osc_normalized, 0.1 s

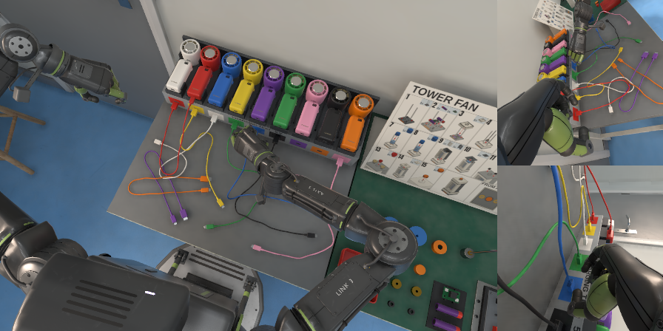R 541 -14 51, 77 4 -64, 0 100 6, 18, tips 17 24 106, 17 71 107, 7 44 73, -10 41 63, -22 40 57. L 431 339 221, 0 0 -100, -27 96 0, 25, tips 16 -19 107, 16 -75 108, 7 -44 74, -10 -40 66, -21 -39 59. Base. Camera 167 -133 951, 30 10 -95, 35 -94 1

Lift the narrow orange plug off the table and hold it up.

[-0.094, 0.011, 0.054, -0.017, 0.085, -0.117, 0.32, -0.006, -0.051, 0.043, -0.006, 0.057, 0.049, 0.000, 0.000, 0.000, 0.000, 0.000, 0.000, 0.000, 0.000, 0.000, 0.000, 0.000, 0.000, 0.000, 0.000, 0.000, 0.47, 0.000, 0.000, 0.000, 0.000, 0.000, 0.000, 0.000, 0.000, 0.000, 0.000, 0.000, 0.000, 0.000, 0.000, 0.000, 0.000, 0.000, 0.000]
